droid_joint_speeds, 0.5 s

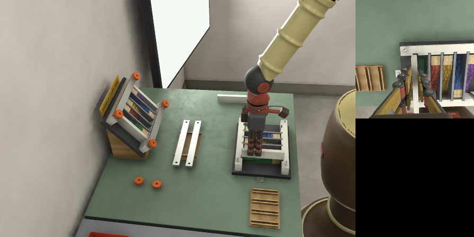R joints -21 2 38 107 0 33 20, 448 160 93, 0 0 -100, 2 -100 0, 11. Torso joints 186. Base. Camera 451 1081 1022, 20 -73 -65, -98 -19 -8

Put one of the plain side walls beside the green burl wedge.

[0.02, 0.00, 0.02, 0.01, 0.00, -0.03, -0.02, 0.95, 0.000, 0.000, 0.000, 0.000]
